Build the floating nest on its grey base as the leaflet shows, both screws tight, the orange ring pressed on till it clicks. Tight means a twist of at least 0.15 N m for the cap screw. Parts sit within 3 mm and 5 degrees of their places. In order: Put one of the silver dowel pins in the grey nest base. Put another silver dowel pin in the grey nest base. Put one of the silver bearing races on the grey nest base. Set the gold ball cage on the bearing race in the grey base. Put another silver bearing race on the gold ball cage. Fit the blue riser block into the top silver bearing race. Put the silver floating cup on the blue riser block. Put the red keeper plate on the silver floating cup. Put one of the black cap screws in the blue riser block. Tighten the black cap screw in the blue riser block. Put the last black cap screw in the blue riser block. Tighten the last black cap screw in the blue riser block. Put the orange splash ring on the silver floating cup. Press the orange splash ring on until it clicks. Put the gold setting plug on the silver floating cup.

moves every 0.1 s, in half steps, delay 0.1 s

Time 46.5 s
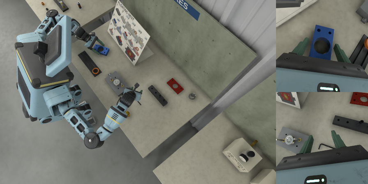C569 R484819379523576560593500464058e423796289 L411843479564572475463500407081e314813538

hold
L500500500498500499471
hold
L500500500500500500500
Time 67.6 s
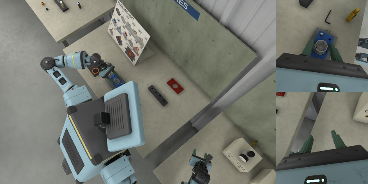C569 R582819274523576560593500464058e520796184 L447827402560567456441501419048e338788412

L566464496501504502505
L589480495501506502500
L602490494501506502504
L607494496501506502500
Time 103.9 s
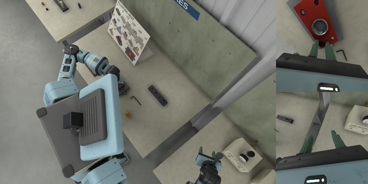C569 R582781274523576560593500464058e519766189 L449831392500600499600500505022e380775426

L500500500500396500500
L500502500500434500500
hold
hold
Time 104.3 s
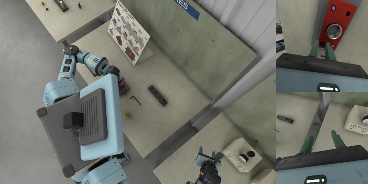C569 R582781274523576560593500464058e519766189 L449831392501600500573500568022e379777426

hold
L500500500500500500478
hold
hold
hold
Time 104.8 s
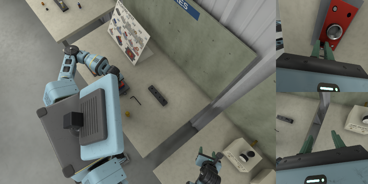C569 R582781274523576560593500464058e519766189 L449831392500600500572500569013e379777426

L500500500500524500500
L500500500500570500500e503490503
L500500500500602500500
L500500500501610498500
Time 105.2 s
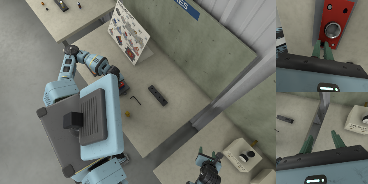C569 R582781274523576560593500464058e519766189 L449831392500600499587500550012e380776426

L502500501501612498500
L502500501501612498500
L502500501501612498500e501488502
L502500501501612498500
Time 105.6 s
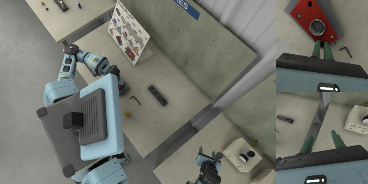C569 R581781274523576560593500464058e519766189 L449831392499600500595500470012e380775427

L502500501501612498500
L502500501499612498500
L504500501499612498500
L504500499499612498500
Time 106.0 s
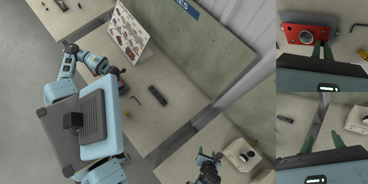C569 R581781274523576560593500464058e518766189 L449831392499600500542501409012e380773427

L504500499499612498500e503488503
L504500499499612498500
L502500499499612498500
L503500497499612498500
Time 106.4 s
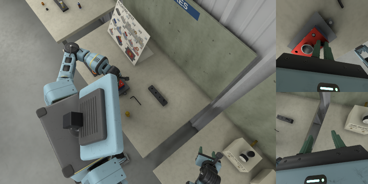C569 R581781274523577560593500464058e519766189 L449831392499600501460500408012e381771427

L503500497499612498500
L503500497499612498500
L503500497499612498500e504490501
L503500497501612498500
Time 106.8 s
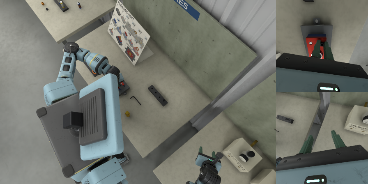C569 R581780274523576560593500464058e519766189 L449831392500600501405500468012e381771428

L501500496501612498500
L501500496498614499500
L501500496498614499500
L501500496499612498500e502490501
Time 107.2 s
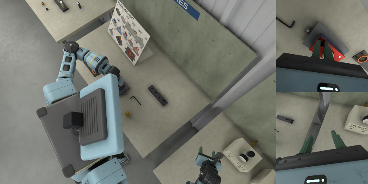C569 R582781274523577560593500464058e519766189 L449831392500600501413500549012e381769428

L501500496499612498500
L501500496499612498500
L501500498499612498500
L501500498499614498500
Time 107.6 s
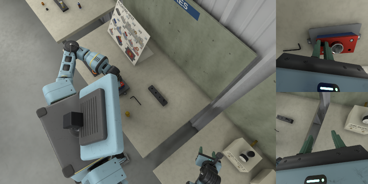C569 R582781274523576560593500464058e518766189 L449831392500600501477500597012e382767428

L501500498499588498500
L501500498498544499500
hold
hold
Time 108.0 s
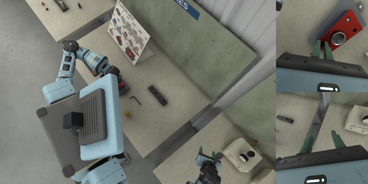C569 R582781274523576560593500464058e519766189 L449831392500600500537500593012e381767428

L501500498500500500510
hold
hold
hold
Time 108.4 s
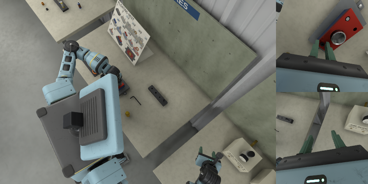C569 R582781274523576560593500464058e519766189 L449831392500600500538500592022e382767428

L500502500498492499500e499492502
L500502500500452500500
L499502502499412502500
L498502501499392502500
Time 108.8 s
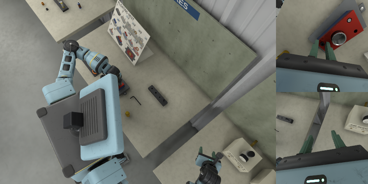C569 R582781274523577560593500464058e519766189 L449831392501600500524500597022e382766428

L498502501499388502500
L498502499499388502500
L498500499499388502500
L500500500500386500500e498500499
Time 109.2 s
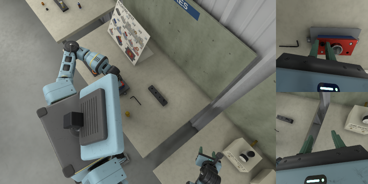C569 R582781274523576560593500464058e519766189 L449831392500600500446500584022e381768428

L500500500500388500500
L500500500500388500500
L500502500499388502500
L500500500499388502500
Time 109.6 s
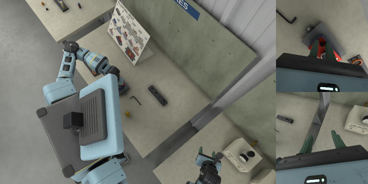C569 R582781274523576560593500464058e519766189 L449831392500600501401500516022e381769428

L500500500500386500500
L500502500500388500500e498502499
L500500500500388500500
L500500500499388502500
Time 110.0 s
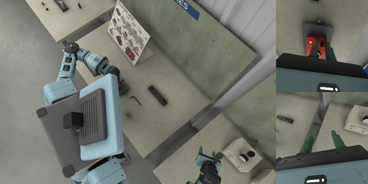C569 R582781274523576560593500464058e519766189 L449831392500600501422500437022e381771427

L500500500499388502500
L500500500500388500500
L500500500500388500500e498502499
L500500500500388500500
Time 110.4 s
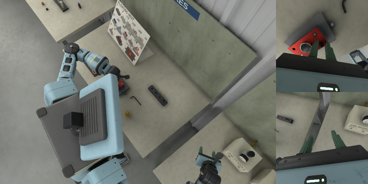C569 R582781274523576560593500464058e519766189 L449831392499600500495500400022e381773427

L500500500499388502500
L500500500499388502500
L500502500499388502500
L500500500500388500500e498502499
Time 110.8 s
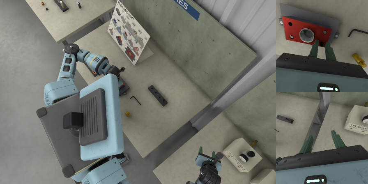C569 R582781274523576560593500464058e519766189 L449831392499600500571500429022e380774427

L500500500499388502500
L500500500499388502500
L500500500499388502500
L500502500500388500500
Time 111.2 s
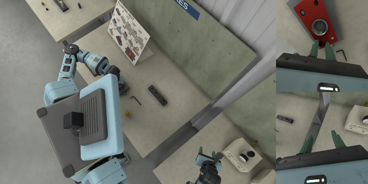C569 R582781274523576560593500464058e519766189 L449831392500600499600500505022e380775426

L500500500500396500500e499502498
L500500500499436502500
L500500500500476500500
L500502500500496500500
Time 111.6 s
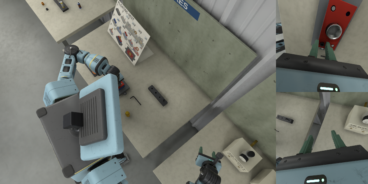C569 R582780274523576560593500464058e518766189 L449831392500600500574500568022e380776426

hold
L500500500500500500478
hold
hold
